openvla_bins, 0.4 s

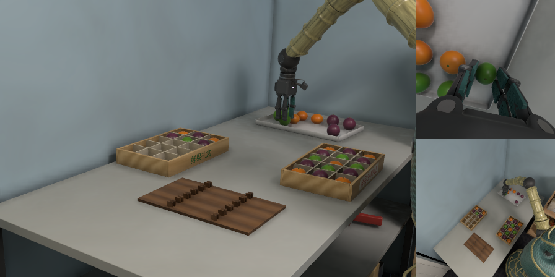R 317 -100 2144, -3 96 28, -62 20 -76, 41. Base. Camera 1321, 3 -96 -28

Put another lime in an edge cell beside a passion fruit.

118 86 103 128 128 128 85 128 128 128
